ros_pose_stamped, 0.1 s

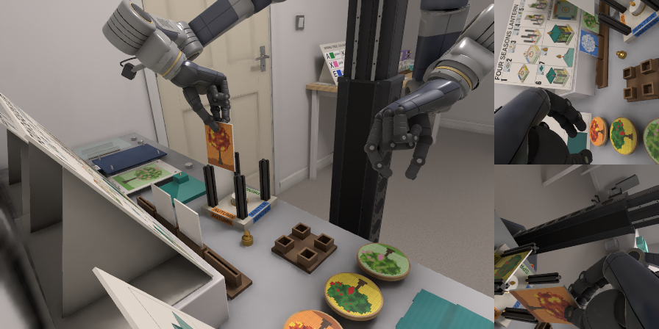R 426 -87 1016, -4 43 -90, -99 -11 -1, 0, tips 15 39 124, 24 53 126, 6 52 125, -10 42 56, -22 42 51. L 360 259 986, 42 22 -88, -58 81 -8, 22, tips 15 -28 124, 23 -65 125, 6 -65 125, -10 -40 66, -21 -39 60. Base. Camera 814 391 1204, -63 -65 -42, -69 72 -6
right_pose: {position: {x: 0.4262, y: -0.0867, z: 1.0164}, orientation: {x: -0.728, y: 0.649, z: 0.163, w: 0.152}}
right_gripper: {position: 0.0000}
right_thumb: {thumb_x: 0.0150, thumb_y: 0.0391, thumb_z: 0.1241}
right_index: {index_x: 0.0237, index_y: 0.0527, index_z: 0.1256}
right_middle: {middle_x: 0.0061, middle_y: 0.0520, middle_z: 0.1254}
right_ring: {ring_x: -0.0100, ring_y: 0.0421, ring_z: 0.0559}
right_little: {little_x: -0.0220, little_y: 0.0421, little_z: 0.0510}
left_pose: {position: {x: 0.3597, y: 0.2593, z: 0.9862}, orientation: {x: -0.306, y: 0.920, z: 0.037, w: 0.241}}
left_gripper: {position: 0.0222}
left_thumb: {thumb_x: 0.0152, thumb_y: -0.0281, thumb_z: 0.1242}
left_index: {index_x: 0.0235, index_y: -0.0655, index_z: 0.1250}
left_middle: {middle_x: 0.0062, middle_y: -0.0652, middle_z: 0.1252}
left_ring: {ring_x: -0.0096, ring_y: -0.0402, ring_z: 0.0663}
left_little: {little_x: -0.0214, little_y: -0.0391, little_z: 0.0598}
base: {forward: 0.0000, left: 0.0000, turn_left: 0.000}

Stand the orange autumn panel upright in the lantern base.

right_pose: {position: {x: 0.4261, y: -0.0870, z: 1.0148}, orientation: {x: -0.730, y: 0.646, z: 0.166, w: 0.147}}
right_thumb: {thumb_x: 0.0162, thumb_y: 0.0523, thumb_z: 0.1196}
right_index: {index_x: 0.0217, index_y: 0.0457, index_z: 0.1225}
right_middle: {middle_x: 0.0055, middle_y: 0.0455, middle_z: 0.1225}
right_ring: {ring_x: -0.0104, ring_y: 0.0416, ring_z: 0.0565}
right_little: {little_x: -0.0216, little_y: 0.0421, little_z: 0.0509}
left_pose: {position: {x: 0.3598, y: 0.2594, z: 0.9861}, orientation: {x: -0.306, y: 0.921, z: 0.037, w: 0.240}}
left_gripper: {position: 0.0221}
left_thumb: {thumb_x: 0.0150, thumb_y: -0.0285, thumb_z: 0.1250}
left_index: {index_x: 0.0235, index_y: -0.0657, index_z: 0.1251}
left_middle: {middle_x: 0.0062, middle_y: -0.0657, middle_z: 0.1248}
left_ring: {ring_x: -0.0096, ring_y: -0.0400, ring_z: 0.0667}
left_little: {little_x: -0.0212, little_y: -0.0391, little_z: 0.0602}
